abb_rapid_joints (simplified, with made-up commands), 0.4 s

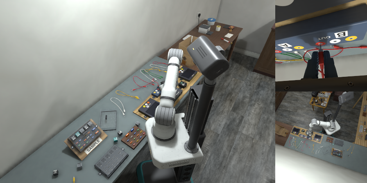R joints 115 55 111 -65 -42 17, -58 -580 72, 36 -67 -65, 88 47 0, 9. Torso joints 599. Base. Camera 314 731 1279, -9 -73 -68, -99 16 -4
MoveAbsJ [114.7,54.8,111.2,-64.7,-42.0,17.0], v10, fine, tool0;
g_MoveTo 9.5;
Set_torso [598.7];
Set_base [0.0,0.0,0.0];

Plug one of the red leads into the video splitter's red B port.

MoveAbsJ [114.7,55.7,111.1,-64.1,-42.2,16.1], v20, fine, tool0;
g_MoveTo 0.2;
Set_base [-0.3,0.0,0.0];
